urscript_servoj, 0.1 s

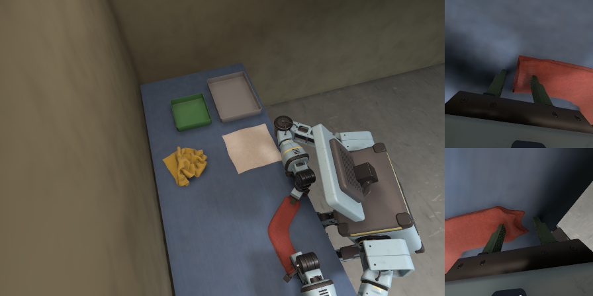R joints 118 34 -89 143 -97 92 -36, 307 -105 814, 4 4 -100, -57 -82 -5, 59. L joints 108 67 -77 143 85 -91 97, 345 248 814, 2 -5 -100, 37 -93 5, 50. Torso joints 305. Base. Camera 621 495 2179, 5 -55 -83, -100 -3 -4
servoj([2.0509, 0.5912, -1.5454, 2.4954, -1.6957, 1.5971, -0.6289]) # right
rq_move(118) # right
servoj([1.8899, 1.1678, -1.3521, 2.4898, 1.4789, -1.5840, 1.6875]) # left
rq_move(140) # left
set_torso([0.305])
set_base([0.000, 0.000, 0.0000])

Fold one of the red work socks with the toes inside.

servoj([2.0421, 0.5806, -1.5530, 2.4847, -1.7184, 1.5901, -0.6204]) # right
rq_move(151) # right
servoj([1.8785, 1.1561, -1.3608, 2.4789, 1.4680, -1.5751, 1.6882]) # left
rq_move(168) # left
set_torso([0.304])
set_base([0.000, 0.000, -0.0002])
